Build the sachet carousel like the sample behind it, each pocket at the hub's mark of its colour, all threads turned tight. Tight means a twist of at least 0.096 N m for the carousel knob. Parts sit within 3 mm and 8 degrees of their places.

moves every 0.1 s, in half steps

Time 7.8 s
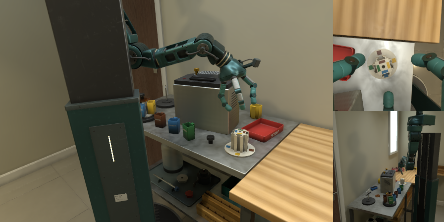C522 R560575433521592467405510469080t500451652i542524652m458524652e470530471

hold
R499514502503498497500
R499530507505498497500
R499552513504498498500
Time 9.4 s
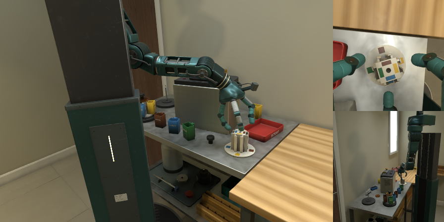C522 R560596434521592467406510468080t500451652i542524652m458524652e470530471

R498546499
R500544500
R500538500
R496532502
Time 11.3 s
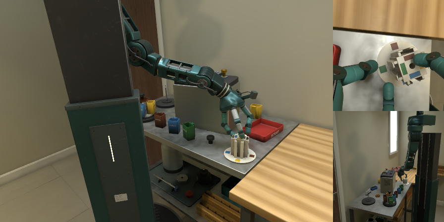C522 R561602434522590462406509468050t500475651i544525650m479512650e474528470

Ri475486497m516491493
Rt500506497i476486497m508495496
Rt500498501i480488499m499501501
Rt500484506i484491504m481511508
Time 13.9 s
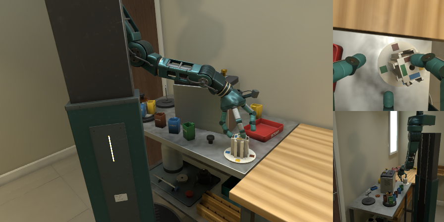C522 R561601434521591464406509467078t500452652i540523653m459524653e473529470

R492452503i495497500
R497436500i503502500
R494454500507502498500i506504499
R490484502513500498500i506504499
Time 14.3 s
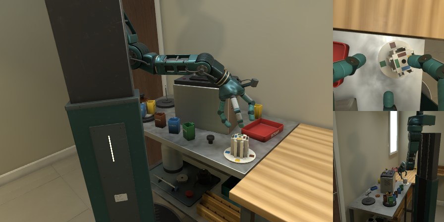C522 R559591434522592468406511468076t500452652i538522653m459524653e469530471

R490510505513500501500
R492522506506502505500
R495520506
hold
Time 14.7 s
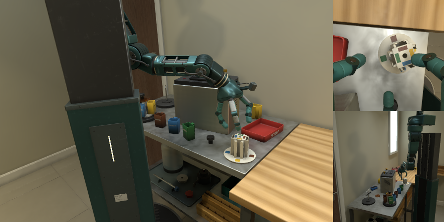C522 R557594436519594473405511469079t500452652i541524653m459524653e469530470

hold
R500500500
hold
R501498498500504500500
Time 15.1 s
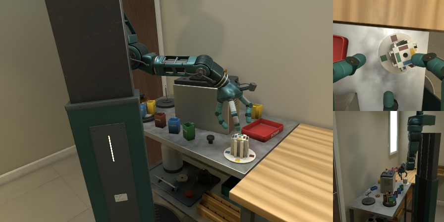C522 R557594436519594473405511469079t500452652i542524653m459524653e469530470

R501496496500510497500
R501492490501518493500
R499490486502524489500
R499488480503530487500
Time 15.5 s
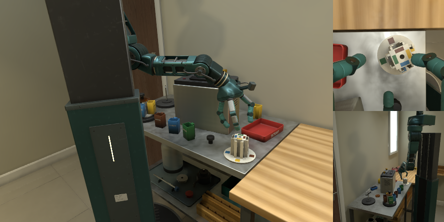C522 R558592434521594472403516481079t500452652i542524653m459524653e468531471

R497488476503534487500
R497490473503536487500
R495494472502534489500
R497496473501526493500
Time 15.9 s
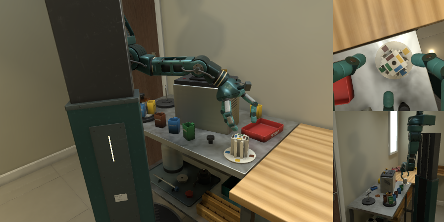C522 R557590428522592469403525507079t500452652i542524653m459524653e467531472

R497498479501518496500
R499498486501510496500
hold
R498500499
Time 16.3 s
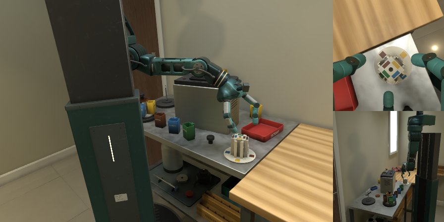C522 R557590425522592468405528515079t500452652i542524653m459524653e467531471

hold
hold
R499508502
R499520502
R500536500
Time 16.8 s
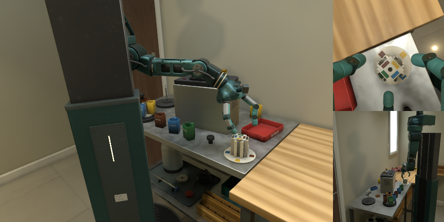C522 R556592425522592468405527515079t500452652i542524653m459524653e467531471

R500550500
R500556500
R500552500
R500538500
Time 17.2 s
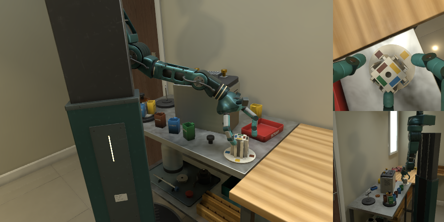C522 R557603425522592468405527515079t500452652i542524653m459524653e471529470

R497524500
R500512500
hold
hold
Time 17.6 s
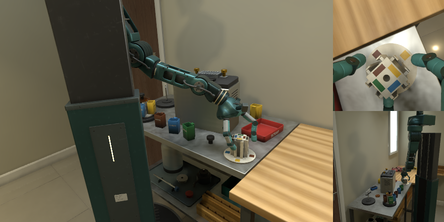C522 R556606425522592468405528515079t500452652i542524653m459524653e472528469

Rt500501500i499499500m501499500
Rt500507500i494497500m506497500
Rt500512500i490494500m510494500
Rt500512500i490494500m511494500
Rt500511500i489494500m511494500
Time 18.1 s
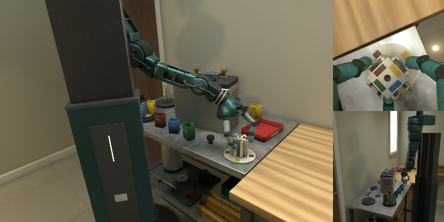C522 R557606425522592468405528515059t500463653i533519653m467519653e472529469

Rt500502499i497498499m503498499
Rt500507497i490494496m511494496
Rt500514495i482490492m519489492
Rt500515495i481489492m520489492
hold
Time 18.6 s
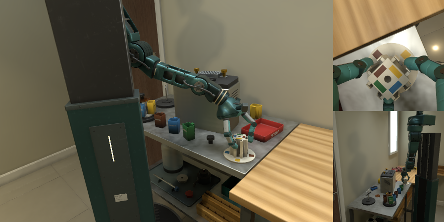C522 R556606425522592468405527515056t500465652i531518652m468518652e472528469

Rt500513496
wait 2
R500492500
R499484502
R496474505
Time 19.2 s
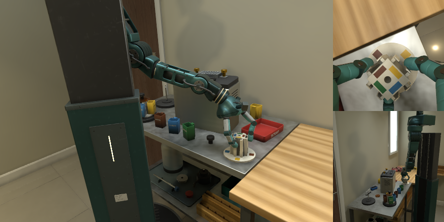C522 R556605425522592468405527515055t500465651i531518652m468518652e471529469

R489464509500496503500
R472450529502488507500
R455442551505480512500
R443442565507474517500
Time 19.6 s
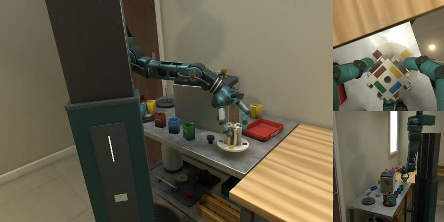C522 R551595431519594471403522508055t500465651i531518652m468518652e462533473

R437442570507472517500
R434446573507470517500
R433450571510470516500
R431452570511470518500
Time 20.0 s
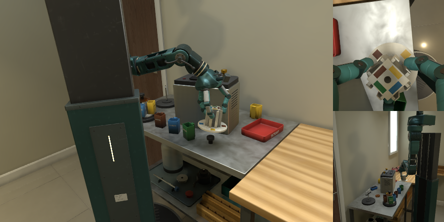C522 R537583447514597480401511487055t500465651i531518652m468518652e450536479

R430452569512468516500
R428454570514468515500
R427454569514468515500
R425456567517466514500
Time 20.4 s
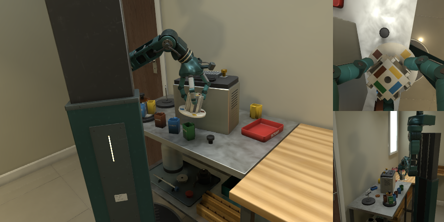C522 R521573462507599490406503465055t500465651i531518652m468518652e441537482

R424456566518464513500
R424458566518464513500i482491494
R424460569519462511500
R427462574522458508500
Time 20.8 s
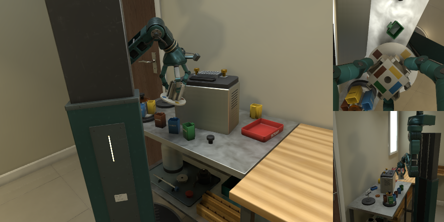C522 R504564477500600504419502441055t500465651i531518652m468518652e435537484

R432466578522456506500
R441472586520452504500
R451480593521448503500
R467488601520446499500
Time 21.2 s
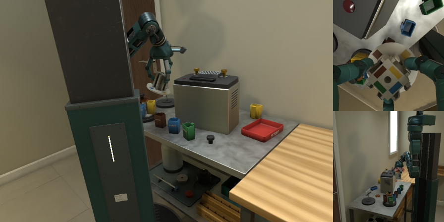C522 R491558495494598517445511417055t500465651i531518652m468518652e430537485

R483496607520444496500
R498504612518442492500i482491494
R510508613518442489500i482491494m520489492
R520514611516444488500i482491494
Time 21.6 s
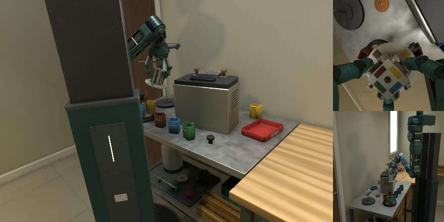C522 R489558518491597525485523404055t500465651i531518652m468518652e433537483

R526516610515444486500i482491494
R529518607514442483500i482491494
R530520606513440482500i482491494
R531522601513440482500i482491494
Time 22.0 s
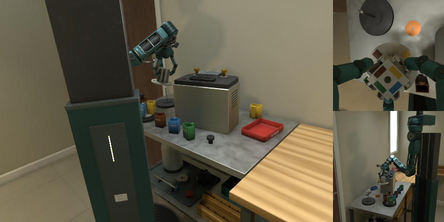C522 R495562541491595529529531409055t500465651i531518652m468518652e448537487

R531522599514440481500i482491494
R531526596514440481500i482491494
R526530592511442481500i482491494
R521532582510448482500i482491494
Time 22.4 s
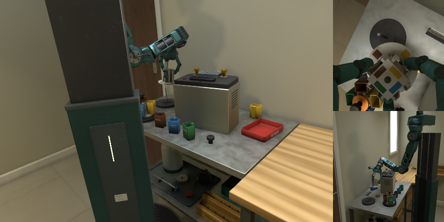C522 R501568561490594533569530435055t500465651i531518652m468518652e463532498

R517530568509456484500i482491494
R510522549506468487500i482492494
R505514531504480493500i482492494
R501506514503490497500i482492494
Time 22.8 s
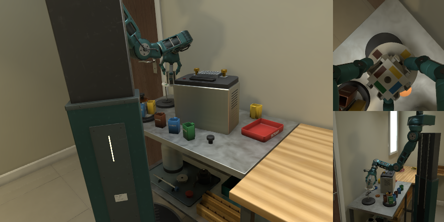C522 R503573573490593535586526456055t500465651i531518652m468518652e470527506

Ri482492494
R501498498i482492494
Ri482492494
Ri482492494
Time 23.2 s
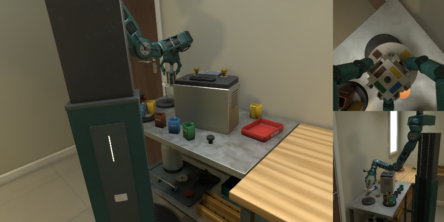C522 R503573573490593535586526457055t500465651i531518652m468518652e471527507

R500500500i482492494
R497496503498500499500i481492494
R490490505500500497500i481492494
R482484511498502496500i481492494
R473482519498502496500i481492494
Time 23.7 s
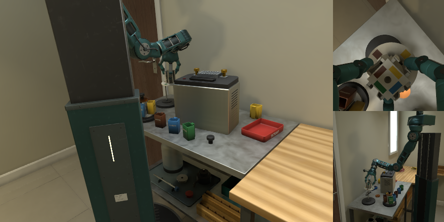C522 R502572574491593534587524456055t500465651i531518652m468518652e469527507

R469490523498500499500i481492494
R469508523i481492494
R474518520499500504500i481492494
R484520512499500504500i481492494
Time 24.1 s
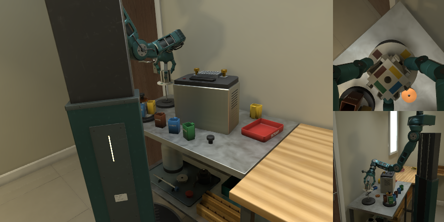C522 R495572579491594533587524456055t500465651i531518652m468518652e466528509

R492514506i481492494
Ri481492494
Ri481492494
Ri481492494
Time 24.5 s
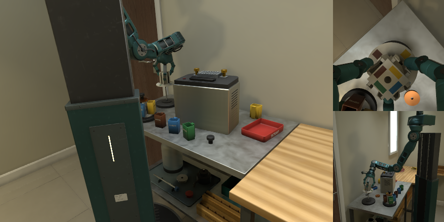C522 R494574580490594533586524456055t500465651i531518652m468518652e466528509

Ri481492494
R500502500i481492494
R500506500i481492494
R500508500i481492494
R500508500i481492494
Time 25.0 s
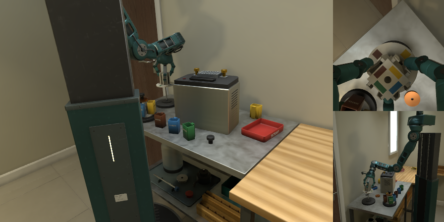C522 R494576580490594533586524456055t500465651i531518652m468518652e466528509

R500510500i481492494
R500510500i481493494
R500510500i481493494
R500508500i481493494
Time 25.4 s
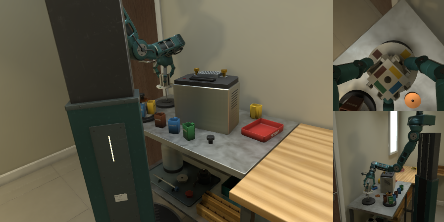C522 R494578580490594533586524456055t500465651i531518652m468518652e466528509

R500510500i481493494
R500510500i481493494
R500508500i481493494
R500508500i481493494
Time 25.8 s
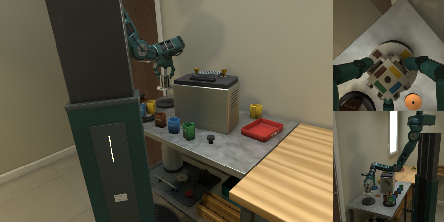C522 R494580580490594533586524456055t500465651i531518652m468518652e466528509

R500506500i481493494
Ri481493494
R500500500i481493494
Ri481493494
Ri481493494
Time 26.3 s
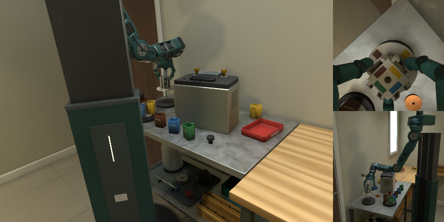C522 R494581580490594533586524456055t500465651i531518652m468518652e466528509

R498504499i481493494
R498512499i481493494
R500522497i481493494
R501534498i481493494
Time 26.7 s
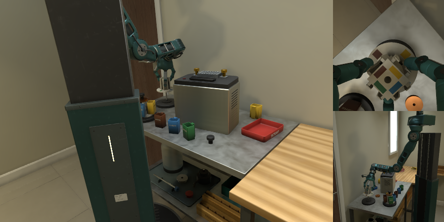C522 R494584580490594533586524456055t500465651i531518652m468518652e466528509

R500542500i481493494
R500544500i481493494
R500544500i481493494
R500544500i481493494
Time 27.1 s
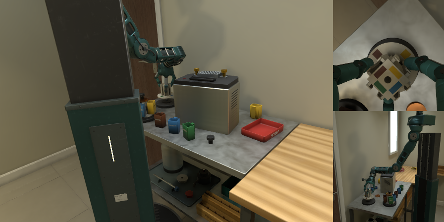C522 R494593580490594533586525456055t500465651i531518652m468518652e468527510

R500538500i481493494
R500528500i481493494
R498518499i481493494
R500512500i481493494
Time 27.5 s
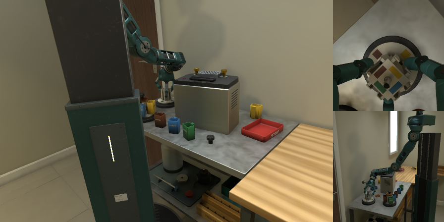C522 R494600580490594533586525456055t500465651i531518652m468518652e470526512

R500506500t500512497i481493494
Ri481493494
Ri481493494
Ri481493494
Ri481493494m520489492
Rt500506499i490497498m511494497
Rt500499500i499500500m500500501
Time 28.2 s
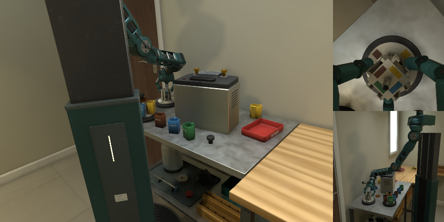C522 R494601580490594533586525456056t500465652i532518652m468518652e470525512

Ri501500500m499500500
Rt500499500i501501500m499501500
R500502500t500498500i501501500m498501500
Rt500497500i502501500m498501500
Rt500491500i508504500m492504500
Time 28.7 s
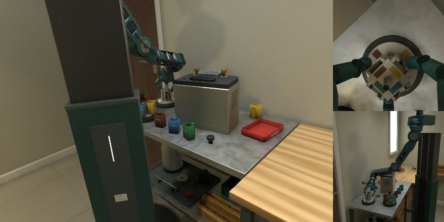C522 R494601580490594533586524456061t500461652i534520652m466520653e470525512

Rt500491500
Rt500493500
Ri503502500m497502500
hold
hold
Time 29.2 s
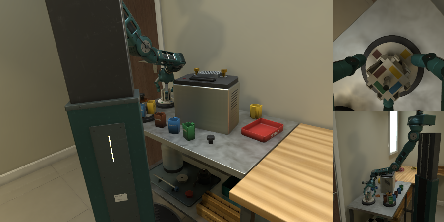C522 R494601580490594533586524456079t500452652i542524652m458524653e470525512

hold
hold
R500490500
R500480500
R500464500
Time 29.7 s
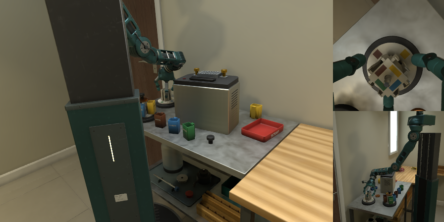C522 R494598580490594533586524456079t500452652i542524652m458524653e469526512

R500450500t500502500i498499500m502499500
R498442499i497498500m504498500
R500438494499502502500t500508499i490494498m511494498
R501432472497510500500t500501500i499499500m502499500
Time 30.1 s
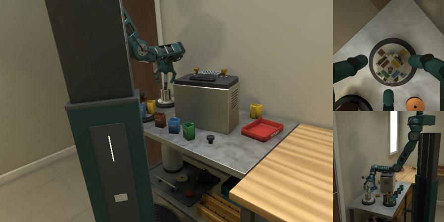C522 R494585579491594533586524455067t500457652i536521651m465520652e466528509

R504430447495520496500t500507500i492496499m507496499
R505432425495530493500t500498501i503502501m496502501
R507436413495536493500
R509444407497538495500
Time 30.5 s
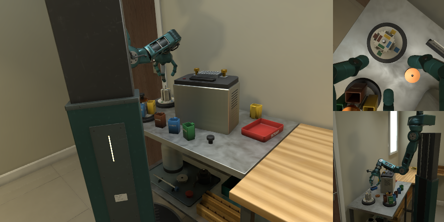C522 R496571563502595531574519436070t500456652i537522652m463522653e457534498

R512450407498538496500
R515458407500538494500
R516464408500538494500
R516468405501538496500
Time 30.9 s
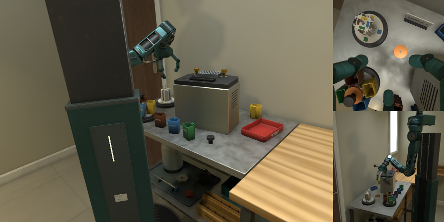C522 R499562543514595529554517418072t500456652i538522652m462522653e447537488

R518472404502538494500
R519478402502538494500
R519482402501538496500
R516484403501538496500
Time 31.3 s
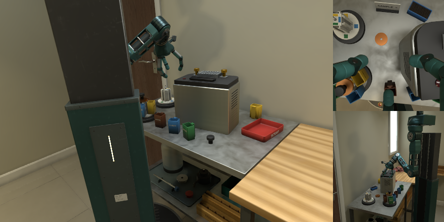C522 R503557522525593526530518406072t500456653i538522652m462522653e438537483

R513486403500538497500
R510488403497538497500
R509492402494538498500
R507500397489538498500
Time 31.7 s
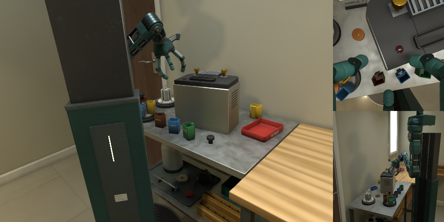C522 R505554501533593516504516401072t500456653i538522652m462522653e432537484

R507508397484536500500
R509526399480530501500
R510546403476524503500
R510566416472514505500
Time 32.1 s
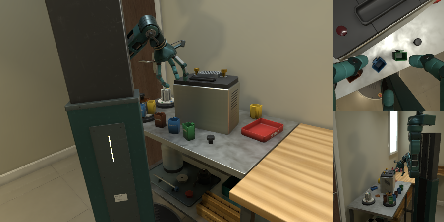C522 R507561479533594496483502401072t500456653i538522652m462522653e431537486

R514582430472506508500
R516594445476502506500
R517600456479500503500
R516602469483498501500
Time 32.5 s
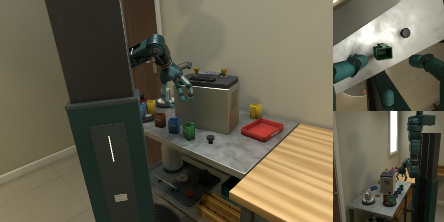C522 R510581468529594480483485403072t500456653i538522652m462522653e430537486

R517596478489496498500
R515572486493496496500
R509546492
R504522498
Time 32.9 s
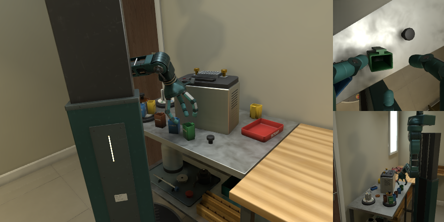C522 R513595465531592477484481403072t500456653i538522652m462522653e431537486

R500508500498500499500
hold
hold
R500508500
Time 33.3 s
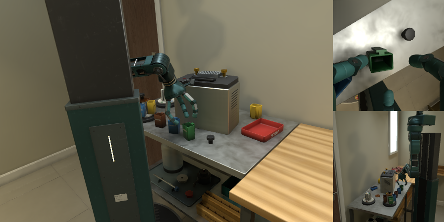C522 R513595465531592476484480403072t500456653i538522652m462522653e431537486

R500520500
R500534500
R500544500
R498546499
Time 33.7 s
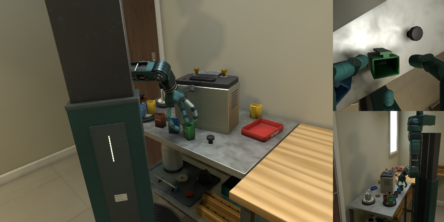C522 R513603465531592476484480403072t500456653i538522652m462522653e431537486

R498542499
R500528500
R500516500
hold
